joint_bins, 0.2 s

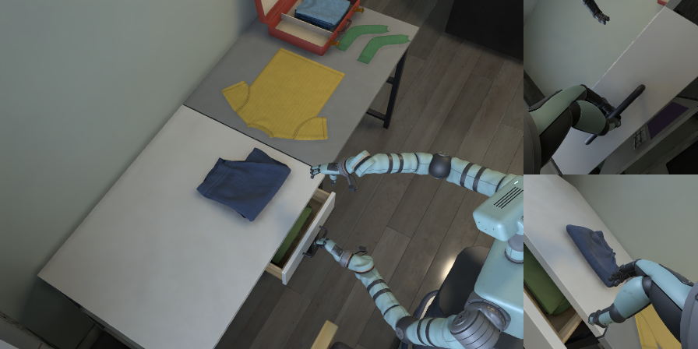R joints 78 27 -37 67 53 -76 53, 741 -74 239, 20 5 -98, 96 20 21, 61, tips 13 3 105, 18 76 106, 3 76 105. L joints 38 7 -31 63 -71 -42 114, 671 76 29, 76 1 -64, -64 -1 -76, 0, tips 13 -36 103, 18 -42 104, 4 -40 103. Torso joints 159. Base. Camera 315 842 1955, 31 -41 -86, -85 -53 -6

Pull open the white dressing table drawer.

128 128 128 128 128 128 128 193 128 128 128 128 128 128 128 128 128 112 129 127 151 132 125 115 1 128 128 128 128 128 128 128 128 128 128 128 128 128
